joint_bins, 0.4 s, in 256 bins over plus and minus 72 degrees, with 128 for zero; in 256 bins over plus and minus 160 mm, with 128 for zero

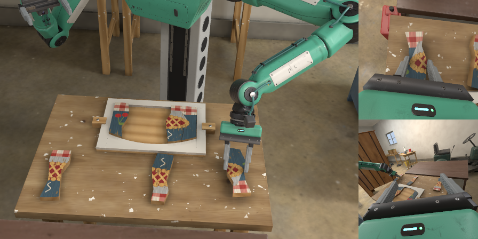R joints 16 28 7 137 -102 65 -11, 495 -178 305, 58 81 -7, 81 -58 -4, 110. L joints 101 76 -121 112 52 -55 -111, 583 475 52, 51 16 -85, 29 -96 0, 46. Torso joints 586. Camera 1502 690 1016, -70 -30 -65, -42 90 4

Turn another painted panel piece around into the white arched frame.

128 128 128 128 128 128 128 255 121 99 139 131 134 75 210 86 128
